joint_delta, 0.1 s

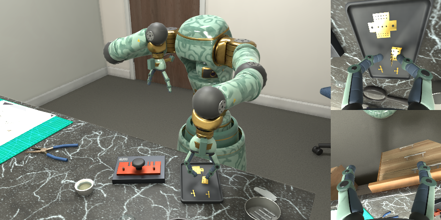R joints 102 11 -66 106 95 -113 6, 356 37 79, 0 0 -100, 0 100 0, 83, tips 0 -50 96, 0 49 97. L joints 106 43 -82 38 85 -90 -59, 567 378 21, 14 -2 -99, -58 81 -9, 18, tips 0 20 96, 0 -9 94. Torso joints 149. Camera 999 718 457, -63 -64 -45, -70 71 -3

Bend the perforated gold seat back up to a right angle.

L501501498500497498499505t500497501i500492502
